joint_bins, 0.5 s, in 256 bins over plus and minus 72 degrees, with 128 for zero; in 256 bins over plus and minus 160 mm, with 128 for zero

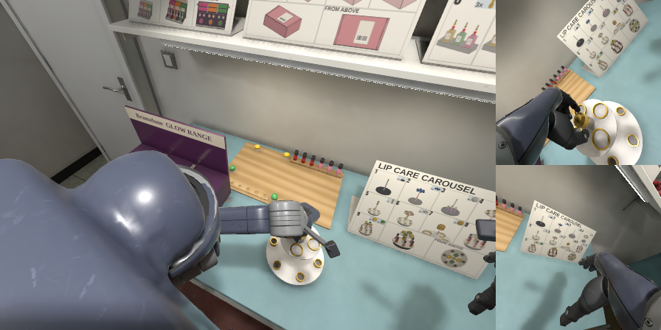R joints -32 43 20 113 -23 -115 -5, 479 -117 376, 0 0 -100, 100 0 0, 96, tips 15 -12 123, 21 106 124, 4 106 125, -13 107 122, -28 104 102. L joints 81 38 -112 124 6 -82 52, 399 188 197, 0 0 -100, -99 -14 0, 24, tips 15 -20 124, 15 -74 126, 6 -43 74, -10 -41 66, -21 -39 60. Torso joints 745. Base. Head 51 46. Camera 85 63 788, 44 54 -72, 77 -63 0

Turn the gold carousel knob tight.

128 128 128 128 128 128 128 255 128 128 128 128 128 128 128 128 128 128 128 128 128 128 128 128 128 128 128 128 128 128 47 128 124 128 128 132 128 128 128 128 128 128 128 128 128 128 128 128 128 128 128 128
